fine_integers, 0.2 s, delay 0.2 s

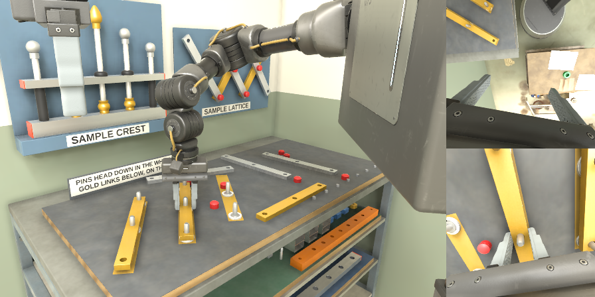R 461 -294 40, 0 0 -100, 97 26 0, 31. L 483 108 377, 0 0 -100, -54 84 0, 110. Camera 265 456 433, 13 -95 -30, -99 -14 1
46111,-29423,3991,19082,24949,36,3071,48323,10820,37653,-8753,30168,-5,11000

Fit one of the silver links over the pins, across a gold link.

46073,-29448,4548,19095,24948,50,4480,48306,10833,37659,-8751,30166,-4,11000
